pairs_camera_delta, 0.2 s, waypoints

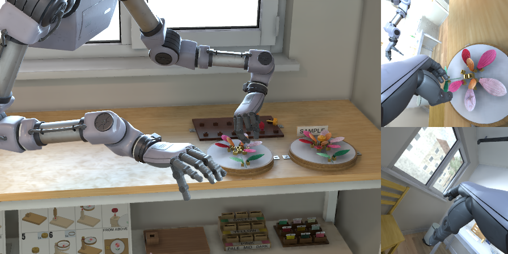R 26 126 1387, 59 81 -4, 60 -47 -65, 96, tips 15 -12 123, 26 105 124, 5 106 125, -16 106 122, -40 102 103. L 190 32 2008, 23 96 12, 74 -26 62, 32, tips 15 -24 124, 23 -70 125, 5 -70 125, -11 -40 64, -27 -38 57. Base. Camera 930, 2 -91 -41

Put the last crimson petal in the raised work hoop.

R: position x=+0 y=+0 z=+0 rotation rx=-0.2 ry=-0.3 rz=+0.6 | L: position x=+10 y=-25 z=+33 rotation rx=+2.0 ry=-23.6 rz=-8.2 grip=+1 thumb thumb_x=+0 thumb_y=+1 thumb_z=+0 index index_x=+0 index_y=-1 index_z=+0 middle middle_x=+0 middle_y=-1 middle_z=+0 ring ring_x=+0 ring_y=+0 ring_z=+2 little little_x=+0 little_y=+1 little_z=+3 | base forward=+0 left=+0 turn_left=+0.0
